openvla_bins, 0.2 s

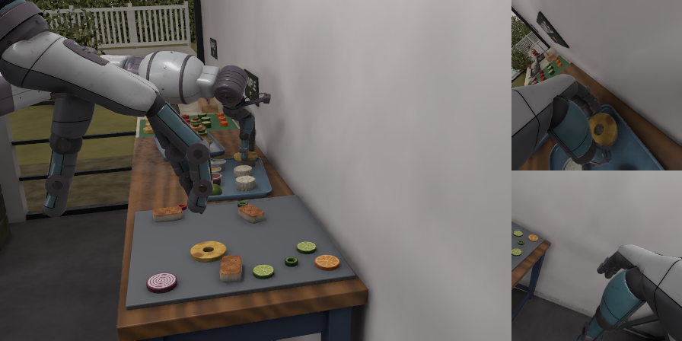R -133 25 502, 5 94 33, 99 -8 7, 119, tips 21 -14 152, 30 130 154, 6 130 155. L -30 -64 1521, 3 94 34, -9 34 -93, 70, tips 21 -11 153, 34 -101 155, 9 -101 154. Camera 496, -3 -94 -33

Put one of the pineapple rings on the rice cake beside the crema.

128 128 128 128 128 128 255 128 128 128 128 128 128 128 128 128 128 128 128 128 128 128 170 128 132 128 128 123 128 128 123 128
